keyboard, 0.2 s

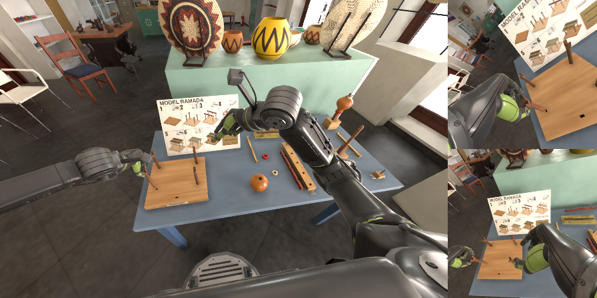R -23 312 344, -68 73 -6, 11 19 98, 19, tips 15 23 124, 15 71 125, 6 43 74, -10 40 66, -22 39 60. L -309 482 324, -1 100 2, 19 2 -98, 9, tips 14 -30 124, 16 -63 126, 6 -44 66, -9 -41 59, -21 -38 54. Base. Head -8 48. Camera 1418, 0 74 67, 100 0 0

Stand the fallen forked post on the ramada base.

L> f8 s1 x9
